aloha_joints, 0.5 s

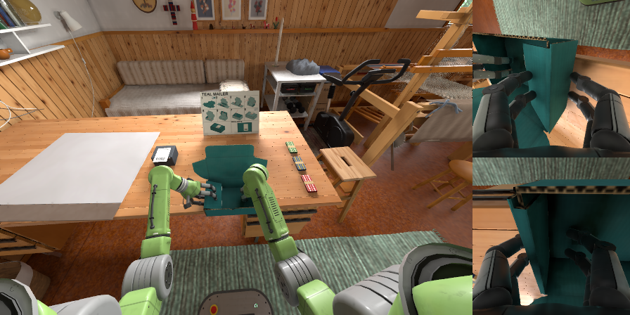R joints -14 -15 57 69 33 -119 -38, 527 -117 880, 27 -6 -96, 0 100 -7, 46, tips 19 -31 147, 18 31 147, -18 31 146, -18 -31 146. L joints 7 -13 64 54 82 -126 -43, 514 98 907, 8 -59 -81, 1 81 -59, 58, tips 18 37 147, 18 -38 147, -18 -33 146, -18 38 147. Torso joints 718. Base. Head -4 45. Camera 109 -6 1573, 71 -5 -71, -7 -100 0
[0.115, -0.234, 1.113, 0.949, 1.426, -2.202, -0.743, 0.46, 0.018, 0.037, 0.147, 0.018, -0.038, 0.147, -0.018, -0.033, 0.146, -0.018, 0.038, 0.147, -0.249, -0.268, 0.996, 1.208, 0.571, -2.073, -0.662, 0.37, 0.019, -0.031, 0.147, 0.018, 0.031, 0.147, -0.018, 0.031, 0.146, -0.018, -0.031, 0.146, 0.718, 0.000, 0.000, 0.000, -0.069, 0.785]

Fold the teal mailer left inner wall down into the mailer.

[-0.181, -0.171, 1.183, 0.923, 0.993, -2.343, -0.487, 0.46, 0.018, 0.037, 0.147, 0.018, -0.037, 0.147, -0.018, -0.035, 0.147, -0.018, 0.037, 0.147, -0.262, -0.262, 0.967, 1.203, 0.531, -2.040, -0.667, 0.55, 0.019, -0.032, 0.146, 0.018, 0.054, 0.149, -0.018, 0.030, 0.146, -0.018, -0.031, 0.146, 0.717, 0.000, 0.000, 0.000, -0.068, 0.784]
